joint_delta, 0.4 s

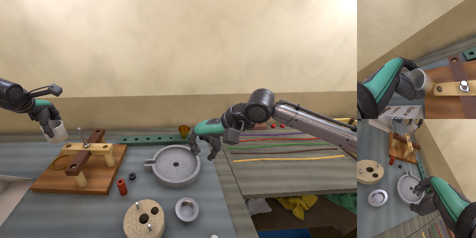R joints 72 57 -66 117 76 -63 7, 468 -106 193, 0 0 -100, 64 77 0, 28, tips 15 25 125, 24 68 125, 6 68 125, -10 40 66, -22 40 59. L joints 59 54 -38 82 47 -75 31, 618 407 201, 1 1 -100, -96 -28 -1, 58, tips 15 -8 124, 24 -81 126, 6 -82 126, -10 -43 56, -22 -42 51. Torso joints 279. Base. Head -4 29. Camera 130 -6 552, 83 -6 -56, -7 -100 1

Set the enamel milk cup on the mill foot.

R500500500501499500501500t500501500i500500500m500500500r500500500l500500500 L404522499506472579553485t501485499i499507499m500508499r500500500l500500500 B500500500 E500501
